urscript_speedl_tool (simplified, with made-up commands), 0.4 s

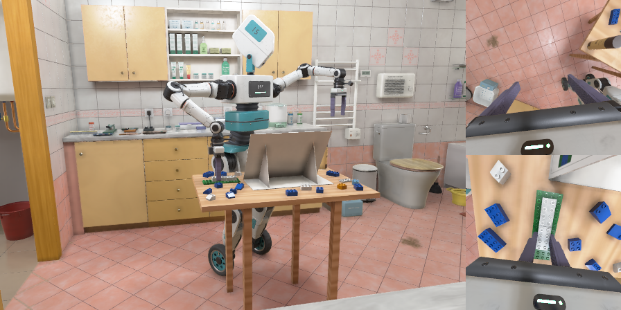R -83 447 1676, 0 100 -1, 20 -1 -98, 30. L 686 169 2200, 0 100 0, -70 0 -71, 128. Base. Camera 475, 0 19 98, 100 1 0

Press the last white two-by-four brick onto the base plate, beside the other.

right: speedl(in_tool([0.000, -0.001, 0.012, 0.01, 0.01, 0.00]), a=5)
right: rq_move(255)
left: speedl(in_tool([0.000, 0.000, 0.000, 0.00, 0.00, 0.00]), a=5)
left: rq_move(0)
set_base([0.000, 0.000, 0.000])
